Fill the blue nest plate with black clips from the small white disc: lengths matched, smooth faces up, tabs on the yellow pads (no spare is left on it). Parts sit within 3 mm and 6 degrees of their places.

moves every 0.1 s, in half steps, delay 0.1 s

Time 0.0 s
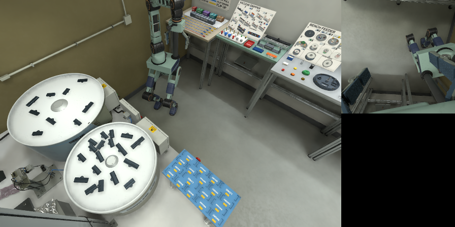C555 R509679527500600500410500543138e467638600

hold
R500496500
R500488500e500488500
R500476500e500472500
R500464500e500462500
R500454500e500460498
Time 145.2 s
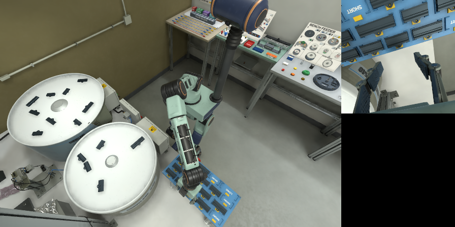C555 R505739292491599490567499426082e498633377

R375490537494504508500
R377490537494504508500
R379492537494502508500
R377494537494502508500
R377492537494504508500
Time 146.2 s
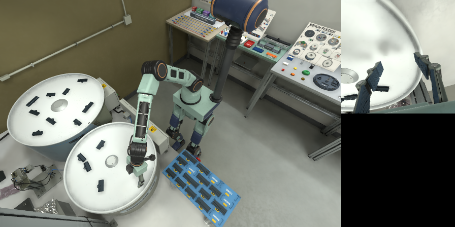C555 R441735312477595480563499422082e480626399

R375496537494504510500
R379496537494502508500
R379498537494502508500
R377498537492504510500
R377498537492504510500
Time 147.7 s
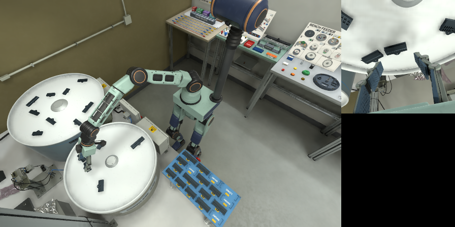C555 R368736335459587471558500418082e454647415

hold
hold
R492508494500500500460
R484516486500500500460
R480522485500500500460
R480520485500500500462
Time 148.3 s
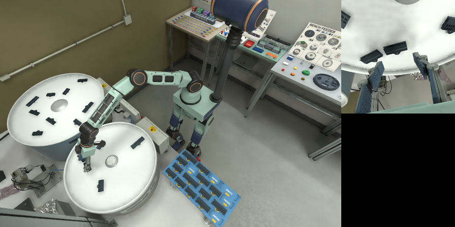C555 R366738334459587471558500418072e453650413

R482520486
R486522488
R492520494
R498516498
R500512500
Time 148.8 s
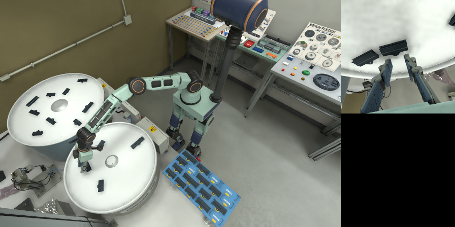C555 R362744331459587471558500418034e451659409

R500510500
R504506504
R508502506
R514498510
R518498514
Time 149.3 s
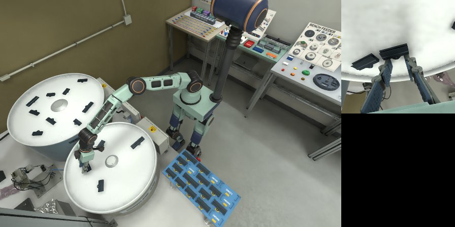C555 R363746331459587471558500418034e451658410

R520500517
R520500515
R518500512
R512500508
hold
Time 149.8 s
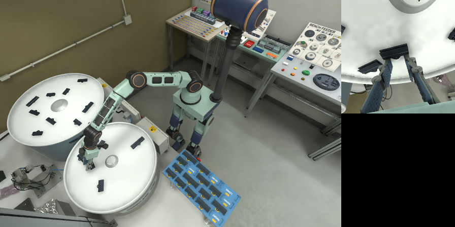C555 R368746335459586471558500418034e453651413

hold
R500500500
hold
R500498502500500500540
R500492500500500500540
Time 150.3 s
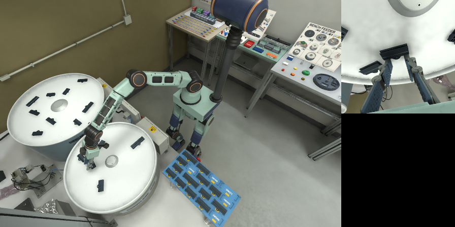C555 R368746335459587471558500418034e453651414

R500482500500500500540
R500470500500500500532
R504460504
R522452515
R539452525
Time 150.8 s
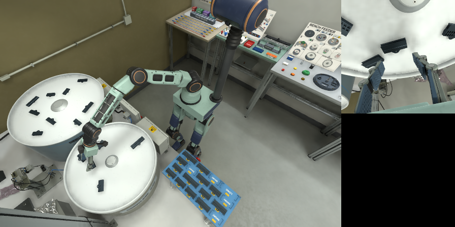C555 R369739336459587471558500418075e454647415

R543474529
R535504527
R520520515
R508518506
R502512500
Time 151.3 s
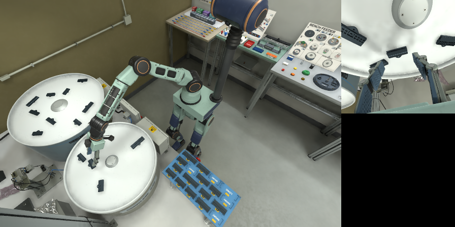C555 R378736342459586471558500418075e459636420

hold
hold
hold
R486514490
R472528481
R469534479500498500500
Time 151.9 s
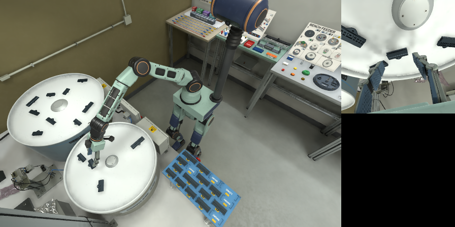C555 R377738341459586471558500418075e458638419

R476528483
R486522492
R496518496
R500512500
R500508500
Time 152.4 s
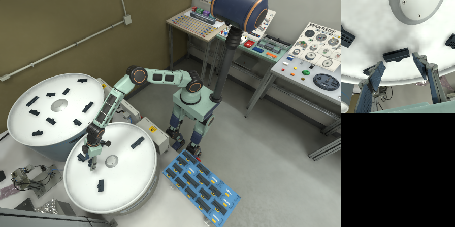C555 R371745338459587471559500419075e454647416

hold
hold
hold
R500500500500500500484
R500500500
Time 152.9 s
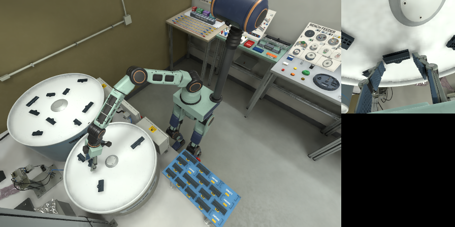C555 R371746338459586471558500419075e454647416

hold
hold
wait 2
R500498500500500500494
R500490500
R502480500
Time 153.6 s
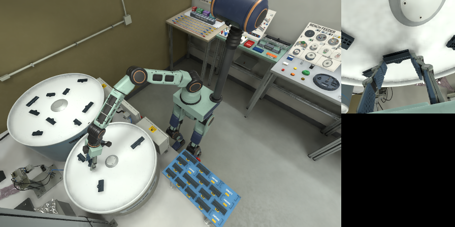C555 R371746338459586471558500419062e454647416

R506470498
R516466496
R544468489
R574474480500498500500
R599482472
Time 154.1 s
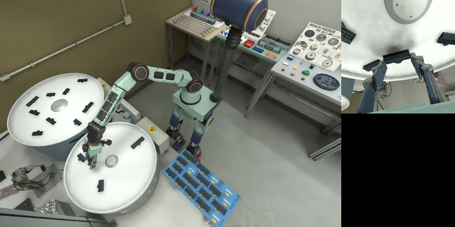C555 R376739336459586470559500419062e457641416

R615488469500498500500
R623490467500496498500
R623492467502496498500
R619496469
R621500467502498498500
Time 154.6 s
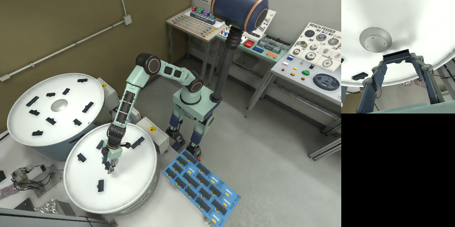C555 R406735328460586469561500421062e474625410

R621498467500496498500
R619500469
R621500467502498500500
R621502465502496500500
R623502467
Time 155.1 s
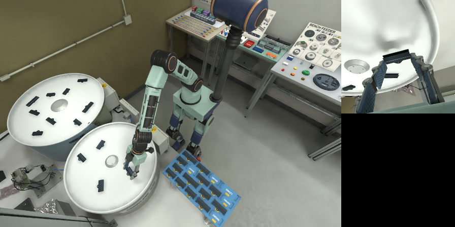C555 R439735319461586468563500422062e493616401

R621502469500498498500
R619504469500498500500
R619504467500496500500e541498477
R619504467e537502477
R619506467502496498500e541506475
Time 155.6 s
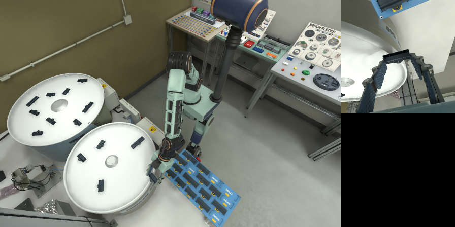C555 R472735310461586467565500424062e508613394

R621506467e543510473
R621506467500496500500
R621508467
R621508465498496498500
R621508467500496498500
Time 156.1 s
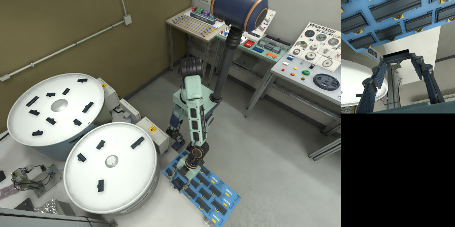C555 R505737300462586466567500425062e520616387

R619508467500496500500
R623510467
R619512467498496500500
R619514467
R619516467498496498500
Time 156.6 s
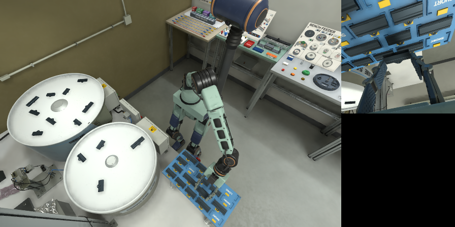C555 R538740291464586465569500427062e533624377

R607516471
R587514476500496500500
R570514480
R554516485
R536516489
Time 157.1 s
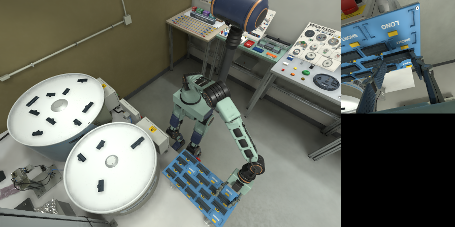C555 R566744284465587465571500429062e548638369

R520514494
R508508498
hold
hold
hold
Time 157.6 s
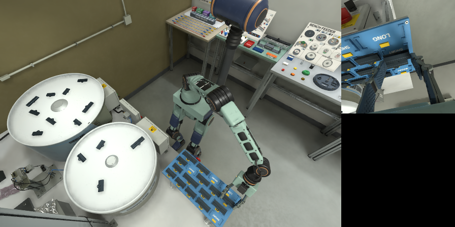C555 R570747283465586464571499429062e550640368

R498508498
R498516498
R498520498
R500516500
R500512500
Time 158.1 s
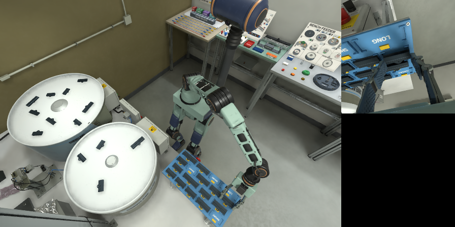C555 R569750282465587464571499429062e550641367

R500508500
hold
hold
hold
R500500500500500500515
R500500500500500500504
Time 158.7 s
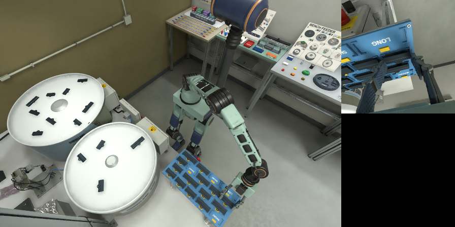C555 R569751282465587464571499429063e551642366

R500494500
R498486500
R494476502
R486470504502504498500
R466470509504514496500
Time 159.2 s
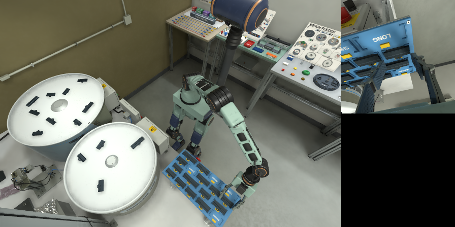C555 R568747283465587465570499429066e549639368

R436476518506526494500
R411482528508536490500
R389484533510544488500
R379486537510550486500
R377488539508550484500
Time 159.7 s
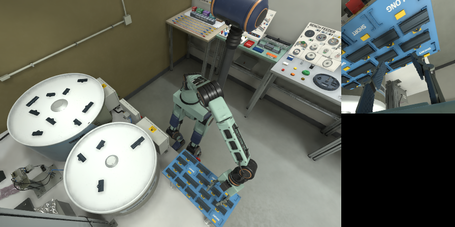C555 R546742289464591481546499411066e539634370

R379488537506550484500
R377490537506550484500
R379492537504550484500
R375492537502552484500
R381492537500550484500
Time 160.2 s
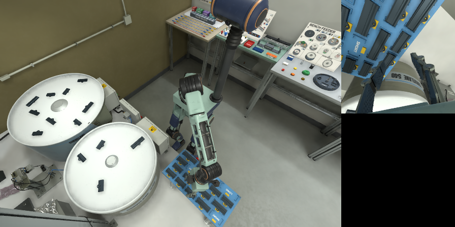C555 R513739300475597499500499400066e519628375

R377492537500550484500
R375492537498550484500
R379494535496548484500
R377494537494550484500
R379494535492550484500
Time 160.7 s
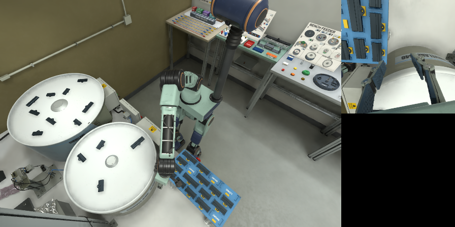C555 R480737310492600504454500411066e500626383

R379494535490550486500
R379496535490550488500
R375496537488550490500
R377496535486550490500
R377496535486550490500
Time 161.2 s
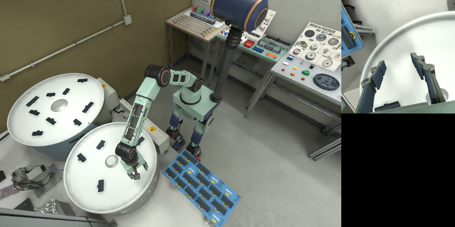C555 R447735320504600494418500442066e483628393

R377496535486548492500
R377496535484550494500
R379496535482550496500
R377498535482550498500
R373500535484550500500
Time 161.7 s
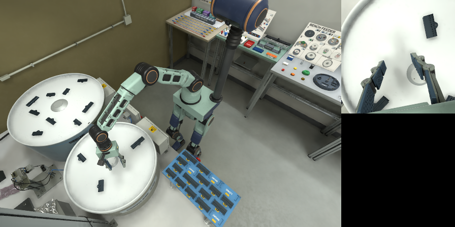C555 R413734329504597477401500486066e469633402

R377500533484550502500
R379498533482550504500
R375498537482550504500
R373502537484550506500
R383504533484546508500
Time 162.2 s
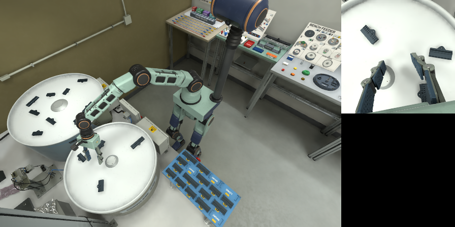C555 R375734341486592463407500537066e457645410

R401504526486540508500
R415504524490534508500
R432506518492528506500
R452508511494520506500
R468508509496514504500
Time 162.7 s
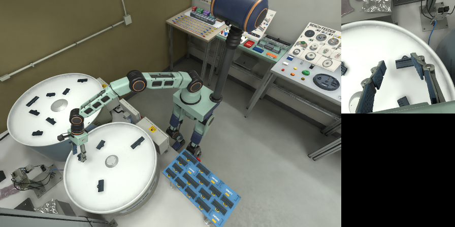C555 R354736347470587462422501562066e452654411

R484508502
R494504500500502502500
hold
hold
hold
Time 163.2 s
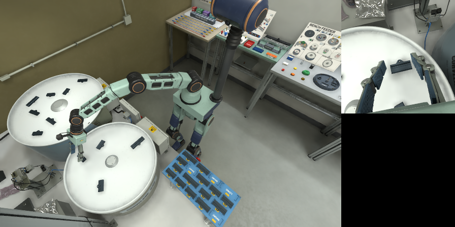C555 R352736347468587462424500565066e452655410

R500516502500500502509
R502528502
R504532502
R502528502
R500524502
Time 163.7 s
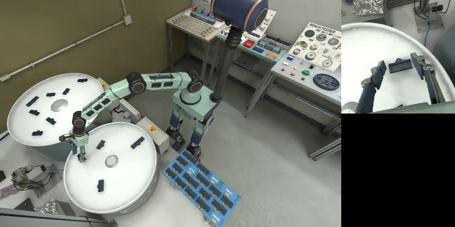C555 R353742347467586462424499565068e452656411

R500520502
R500514500
R502508500
R500504500
hold
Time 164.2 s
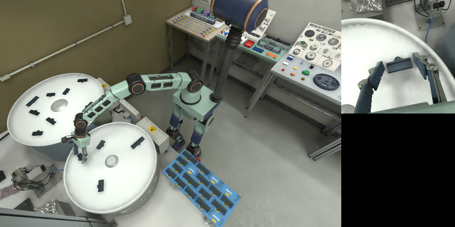C555 R353746348467586462424499565075e451658411

R500500500
hold
R500500500500500500483
hold
R500500500
hold
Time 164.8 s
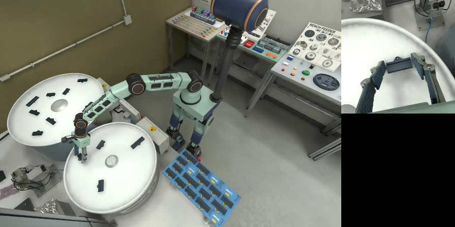C555 R353746348467586462424499565062e451658411

R500498500
R500492500500500500495
R502480500
R506470498
R516464494
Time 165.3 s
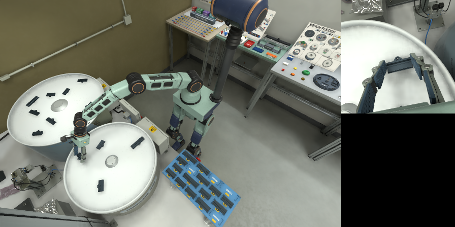C555 R353743348467586462424499565062e451657411

R540468483
R569476472
R593482460502502500500
R607484455
R613490453
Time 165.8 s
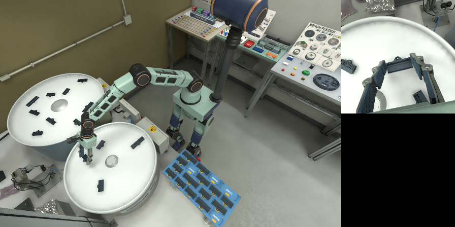C555 R370736340466586462425499566062e460641409

R615494453500500498500
R615496453500502498500
R613496453
R615496453
R615498453
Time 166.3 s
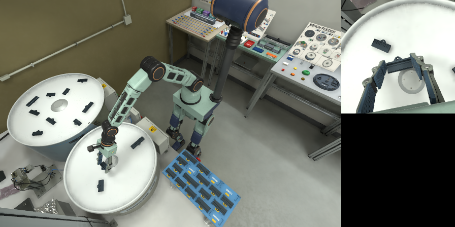C555 R401735328466586462425499566062e478626402

R615500453502502498500
R615502453
R615502451
R613502453
R613502453500502500500
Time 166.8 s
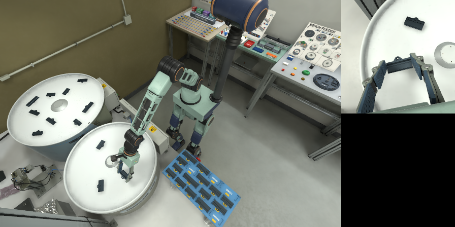C555 R435735313466587463426500567062e503618390

R613502453
R613504453
R613504453
R613506453500502500500
R613504451
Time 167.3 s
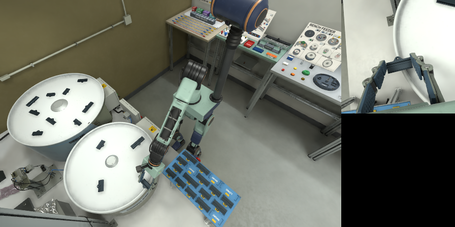C555 R463736302466587464427500568062e522618384

R611506453
R613506453
R613506453500502500500
R613508453
R613510453
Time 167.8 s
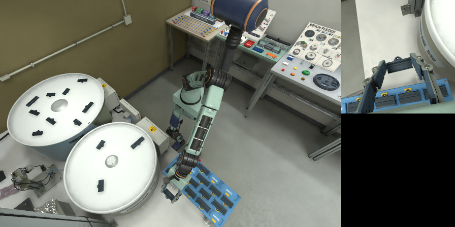C555 R494737289466587464428500569062e545624379

R611510453
R615510451
R613512453498500498500
R611512453498502498500
R609514453
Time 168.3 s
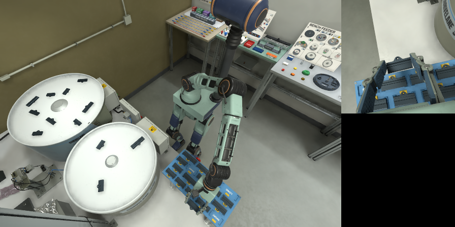C555 R525740276466587464428500570062e563635376

R601516457
R585516464
R563514472
R549516479
R532516487
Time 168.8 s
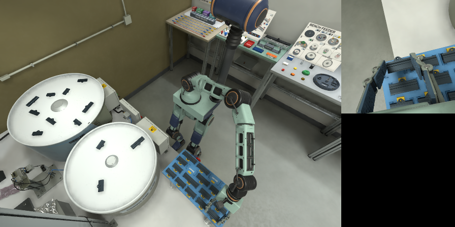C555 R548744266465587464429500570062e573649372

R518512492
R508506496
R502502500500502500500
hold
hold
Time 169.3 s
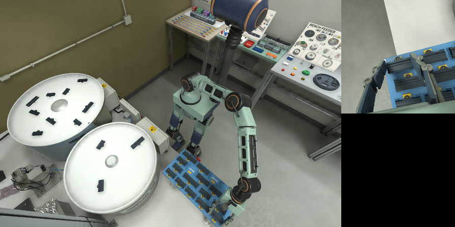C555 R551746264465587464429501571062e574653371

R500510498
R500518498500500502500
R500520498
R502516500
R500512500
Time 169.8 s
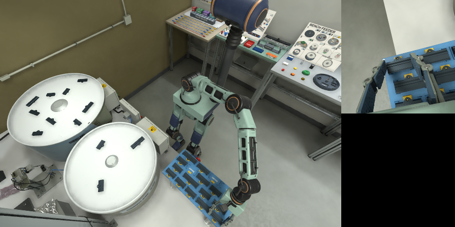C555 R552750264464586464429500571062e575655370

R500508500
hold
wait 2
R500500500502500500515
R500500500502500500504
R500496500
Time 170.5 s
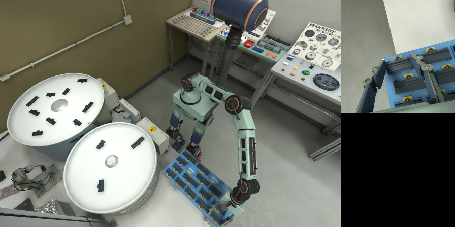C555 R552751264465587465429500571062e575656370

R500486500
R496476502
R488468502500502500500
R468468507500504500500
R438472516500506500500
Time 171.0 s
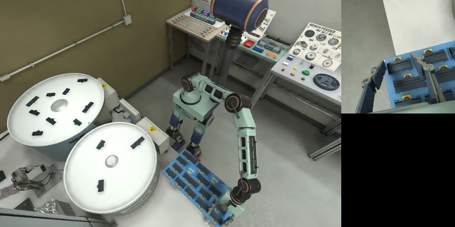C555 R551746264465587465429500571067e574653371

R411478522502510500500
R393480527502512498500
R381484531502512498500
R379484531502514498500
R381486531502514498500e456476495
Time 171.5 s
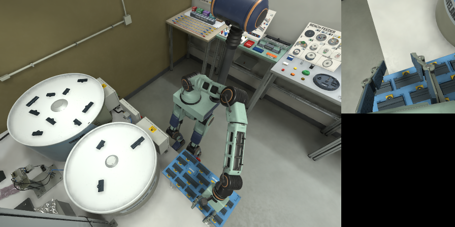C555 R526740271463587469436500577067e565643371

R379488531502514498500
R379488531502514500500
R379488529502512500500
R377492531502512498500
R379492531500514498500
